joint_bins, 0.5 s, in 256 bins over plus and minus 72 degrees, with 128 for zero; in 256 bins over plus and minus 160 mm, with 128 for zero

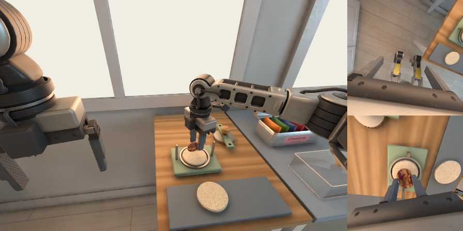R joints 86 45 -85 90 -93 92 -55, 491 -229 873, 0 0 -100, -99 -17 0, 36. L joints 111 35 -85 115 -67 98 -97, 342 97 1022, 0 0 -100, 0 -100 0, 110. Torso joints 335. Base. Camera 126 -27 1232, 82 -26 -52, -30 -95 0

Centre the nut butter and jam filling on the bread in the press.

123 127 122 126 124 119 127 117 128 128 128 128 128 128 128 255 128 128 128 128
